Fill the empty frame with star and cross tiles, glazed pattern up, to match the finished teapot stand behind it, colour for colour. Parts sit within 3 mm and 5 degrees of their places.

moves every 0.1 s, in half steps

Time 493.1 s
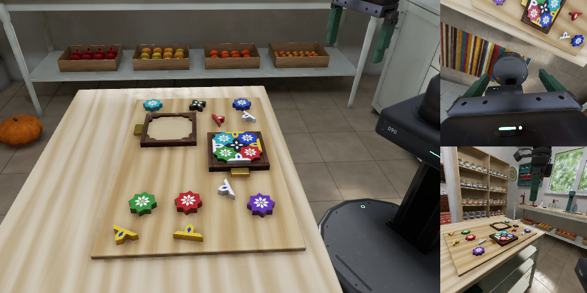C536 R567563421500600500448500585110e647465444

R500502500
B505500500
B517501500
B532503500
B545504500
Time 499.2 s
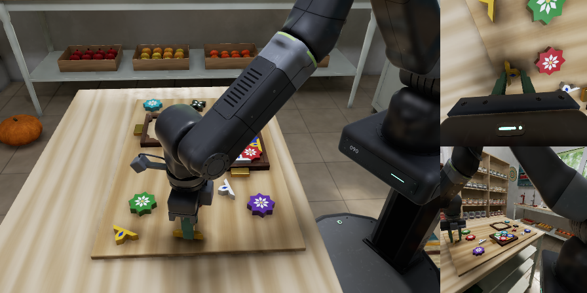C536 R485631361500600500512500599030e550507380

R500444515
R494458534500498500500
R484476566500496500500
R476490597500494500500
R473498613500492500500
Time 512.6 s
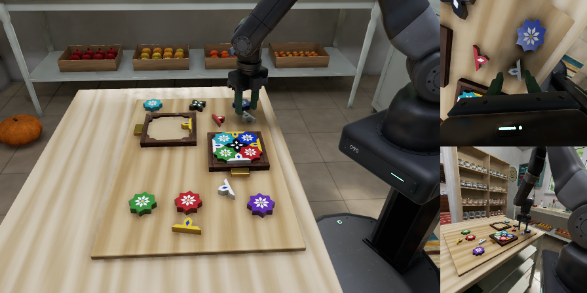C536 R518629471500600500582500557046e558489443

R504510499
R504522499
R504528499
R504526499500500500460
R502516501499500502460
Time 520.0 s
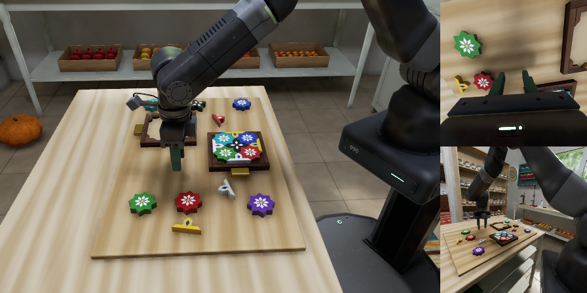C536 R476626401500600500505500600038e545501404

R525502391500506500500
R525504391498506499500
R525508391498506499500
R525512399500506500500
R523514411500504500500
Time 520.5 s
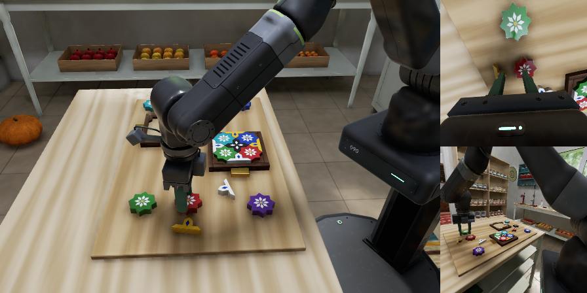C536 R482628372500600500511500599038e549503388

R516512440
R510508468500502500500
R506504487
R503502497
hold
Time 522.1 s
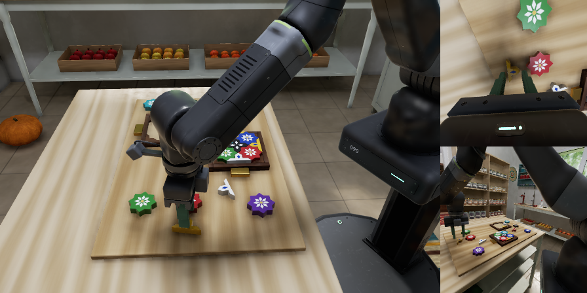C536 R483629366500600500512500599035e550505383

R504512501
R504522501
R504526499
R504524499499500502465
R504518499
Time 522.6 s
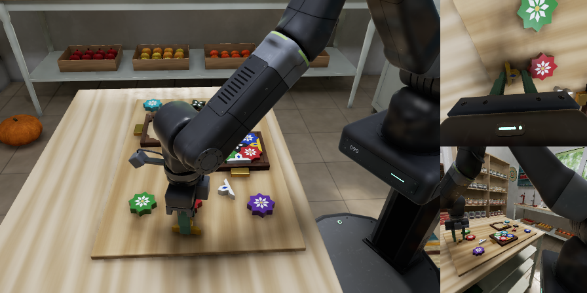C536 R483634366500600500512500599035e548507382

R502508501500500500500
hold
hold
R504500499
hold
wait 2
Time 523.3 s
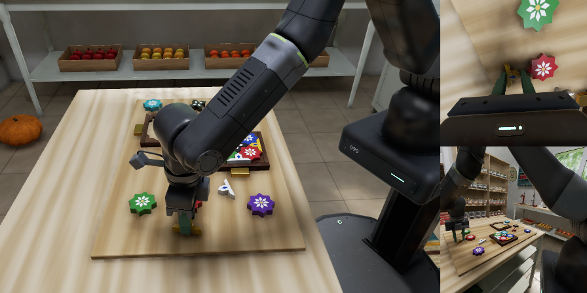C536 R483635366500600500512500599030e548508382

R503474499
R501448503
R500446515
R496460532500498500500
R487476563500494500500
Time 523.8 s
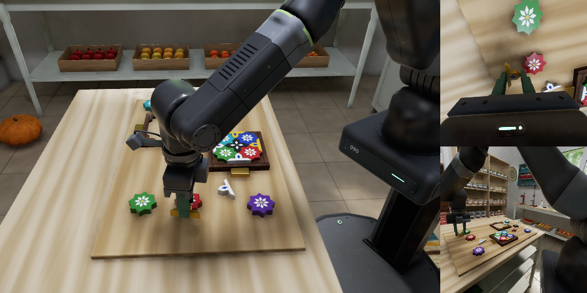C536 R483625369500600500511500599030e551502386

R478488592500494500500
R476498606500494500500
R475500609502492501500
R475500609502492501500
R475500609500492500500
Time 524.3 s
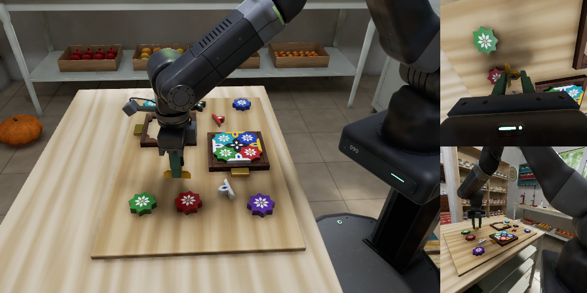C536 R475623397500600500504500600030e546500401

R474500609500492500500
R474502609502492501500
R474506609502492501500
R474510609499492502500
R477514602499494502500
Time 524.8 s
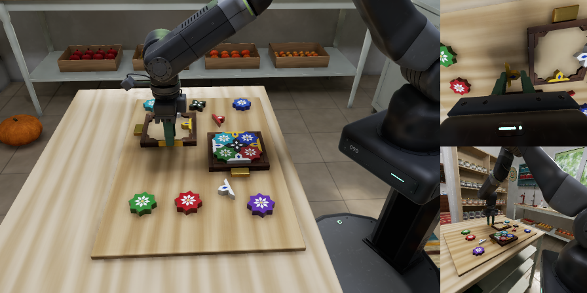C536 R467624428500600499496501600030e540504418

R481518588502494501500
R488516559
R495512530502498501500
R501506511
hold
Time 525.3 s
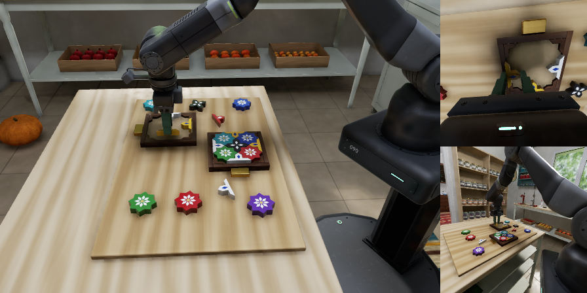C536 R464628442500600500493500600030e536508425

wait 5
R503500499
R501504498
R501506498
R503508499
R504510499
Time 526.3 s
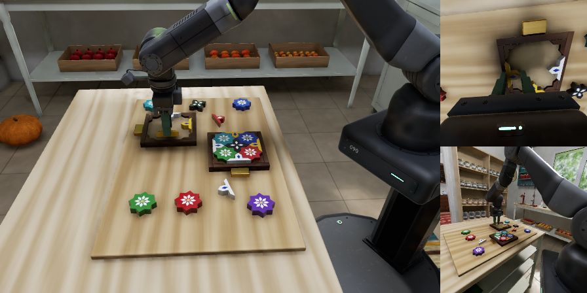C536 R463629442500600500493500600030e535509425

R504512499
R503510499
R503510499
R503510499
R504510499
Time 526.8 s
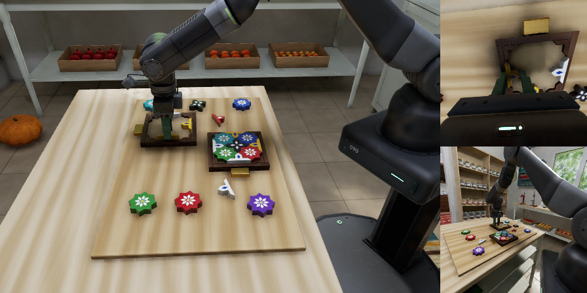C536 R463632442500600500493500600030e534511425

R504506499
hold
R502502501
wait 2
R503502499499500502510
R503502499499500502508
hold
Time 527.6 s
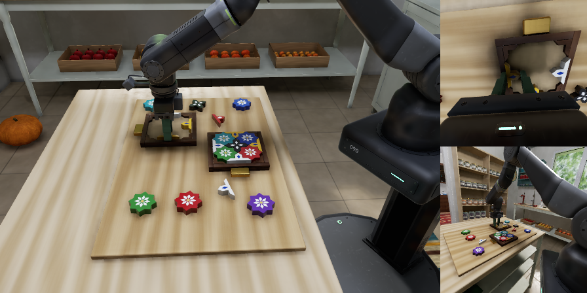C536 R463632442500600500493500600037e534511425

hold
hold
hold
hold
hold
R504484499
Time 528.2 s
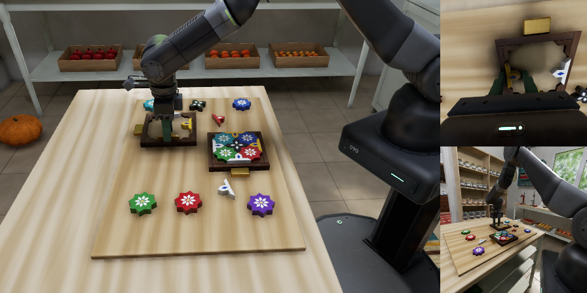C536 R463632442500600500493500600038e534511425

R505470497
R512468489500508500500
R522476475501518498508
R541484448500536500500
R559494424500554500500
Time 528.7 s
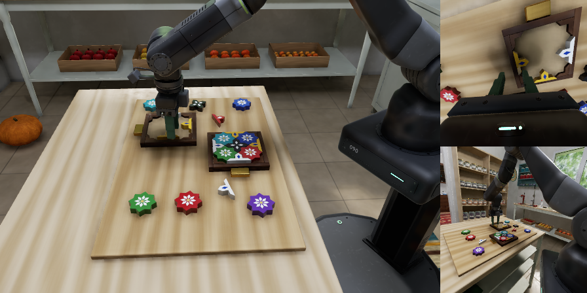C536 R470626434500600500514500599044e539504422

R568498414500562500500
R568500414500564500500
R569500413500566500500
R569502412500566500500
R569504412500566500500
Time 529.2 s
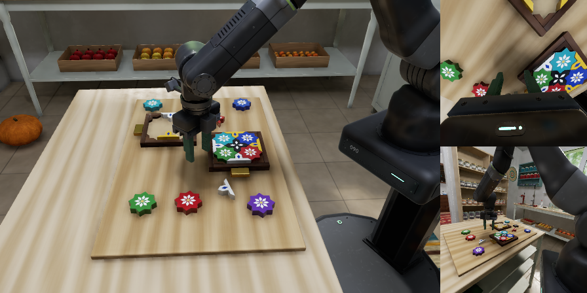C536 R488626410500600500568500573046e549495408

R568508414500564500500
R565510420498560499500
R555514429498554499500
R538512451500538500500
R523510474500520500500
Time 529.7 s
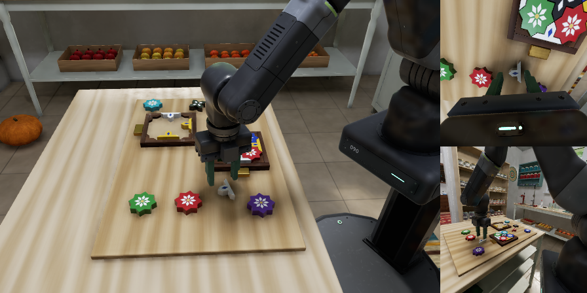C536 R501628392500600500594500535046e556493397

R511506491
R505502497
R503500499500500500500
hold
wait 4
R502512501
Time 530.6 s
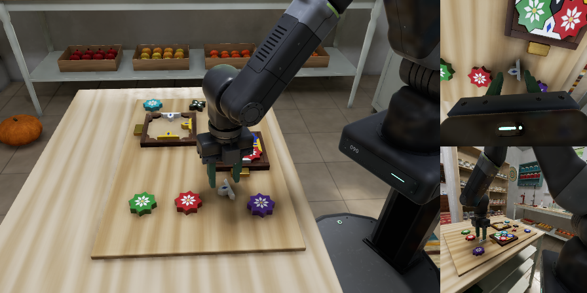C536 R502629392500600500594500533046e557493396

R502522501
R503526499
R503524499500500500460
R504516499500500500460
R504508499500500500460
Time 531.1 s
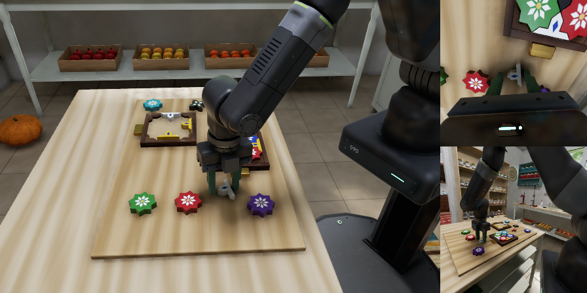C536 R502635392500600500594500533046e553496394

hold
hold
R502502501500500500470
hold
hold
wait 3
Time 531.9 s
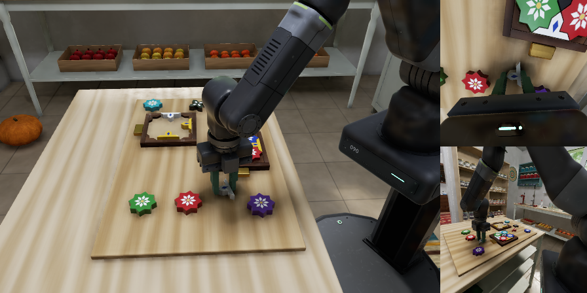C536 R502635392500600500594500533030e553496394

R503474499
R502448501
R498444508499490502500
R488458519500474500500
R469476539500448500500
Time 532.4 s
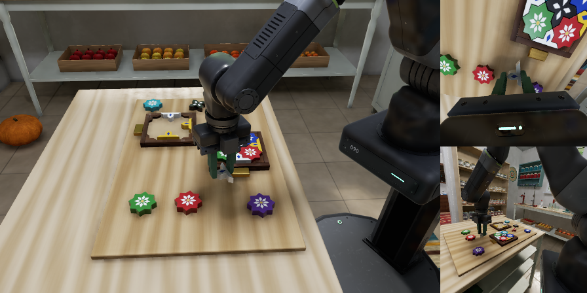C536 R499623395500600500588500547030e558490398

R454490555500424500500
R449498564500414500500
R448500568501410503500
R448500568501408503500
R448500568500408500500
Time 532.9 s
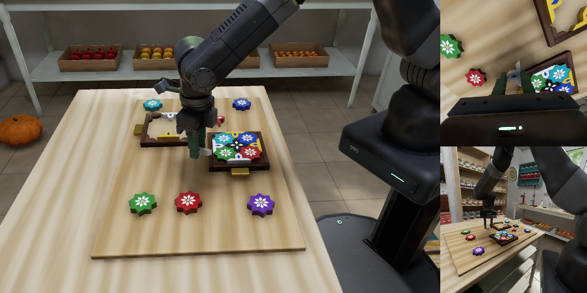C536 R484623413500600500525500597030e551494408

R446500567500408500500
R446500567499408502500
R448502566501408503500
R448500566501408503500
R446500565502408501500
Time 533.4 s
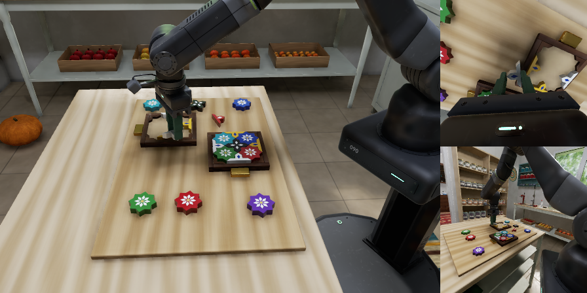C536 R469623431500600499442501582030e542501418

R446500567500408500500
R448506568499408502500
R448510566499408502500
R452514560501414503500
R458518554501426503500
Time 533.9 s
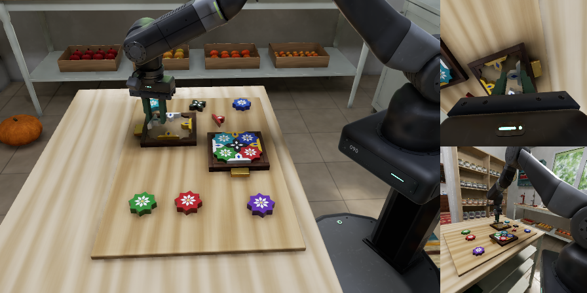C536 R454625449500600500401501512030e533513428

R474516536502450501500
R488512517500472500500
R496504505
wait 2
R504500499
hold
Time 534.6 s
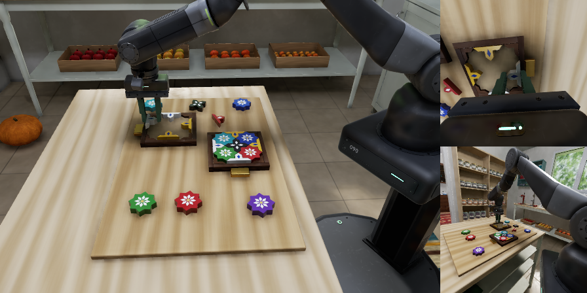C536 R451627453501600500400501493030e530518431

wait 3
R503502499
R504504499500498500500
R504508499
R504510499
R503510499
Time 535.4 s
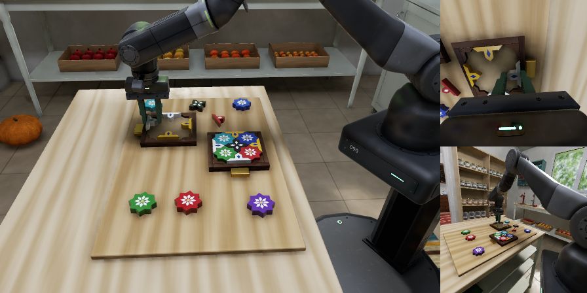C536 R451629453501600500400501492030e529519431

R503508499
R504508499
R504510499
R504512499
R503510499
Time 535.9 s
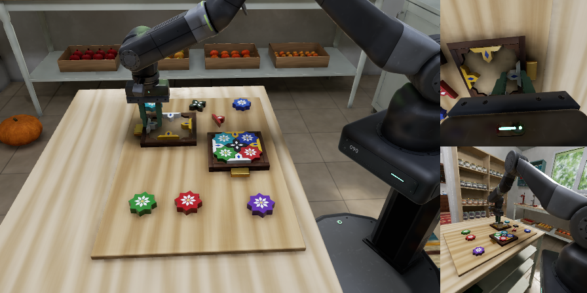C536 R451632453501600500400501492030e528521431

R503508499
hold
R504500499
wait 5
R504500499500500500510
R503500499500500500508
hold
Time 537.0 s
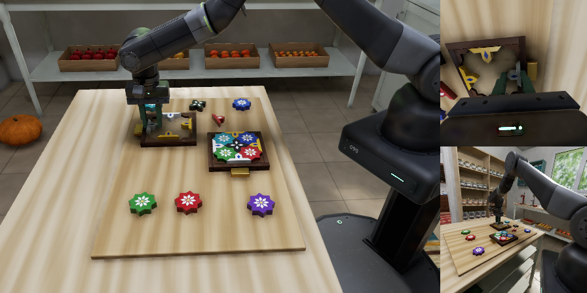C536 R451632453501600500400501492030e528521431

hold
hold
hold
R504500501
hold
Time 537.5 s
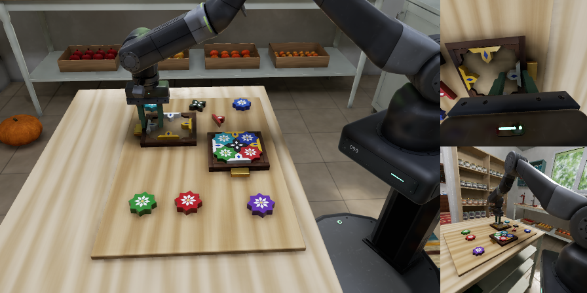C536 R451632453501600500400501492038e528521431

hold
hold
R504484499
R503470497
R505468485501504503500
R506476468502512501540
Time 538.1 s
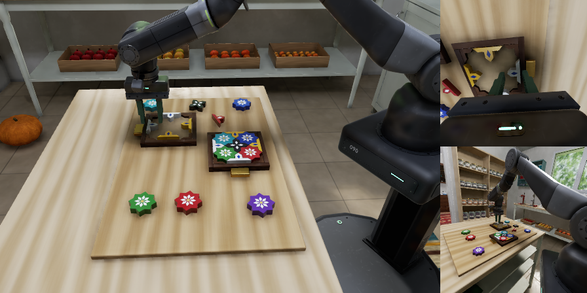C536 R451627452500600500400500494038e530518431

R509486438500522500500
R511496409500530500500
R514498395500536500500
R514500393500538500500
R512500393500538500500
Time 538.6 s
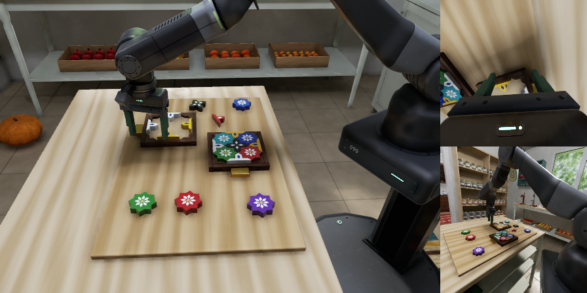C536 R453626429500600500402500522078e532514418

R512500393500536500500
R512500393500536500500
R514500393500538500500
R514504393499538502500
R514508395499536502500
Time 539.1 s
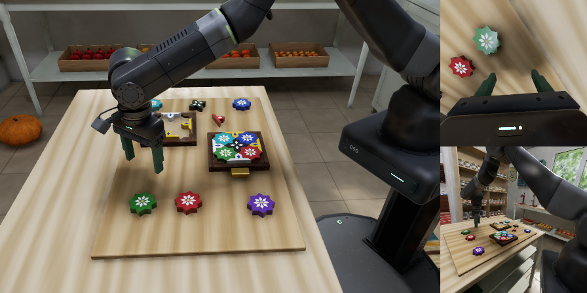C536 R456626399500600500416500555078e535513402

R511510403500534500500
R510512415500530500500
R508512442500522500500
R507510471500512500500
R504504489
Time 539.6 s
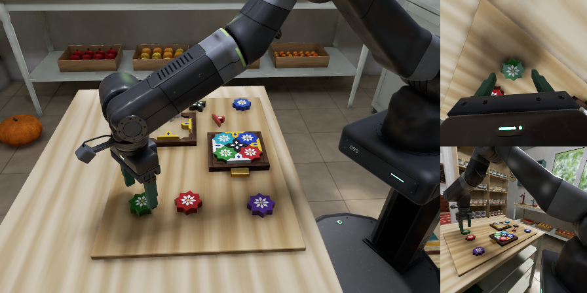C536 R457629380500600501432499573078e536517391

R503502497
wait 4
R504500501
hold
hold
hold
R504510501
